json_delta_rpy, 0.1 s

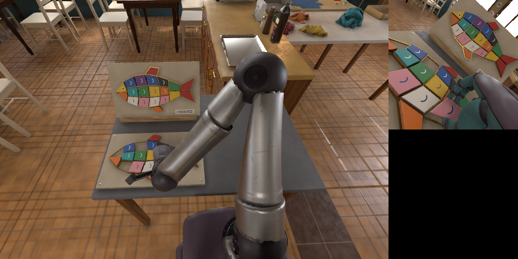R 367 270 54, 21 4 -98, 96 20 21, 31, tips 15 23 124, 24 70 126, 6 69 125, -10 43 56, -22 42 51. Base. Head -3 52. Camera 17 151 704, 62 -3 -79, -5 -100 0

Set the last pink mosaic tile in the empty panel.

{"arm": {"position": {"x": 0.8, "y": -1.0, "z": -0.9}, "grip": 0.17}}
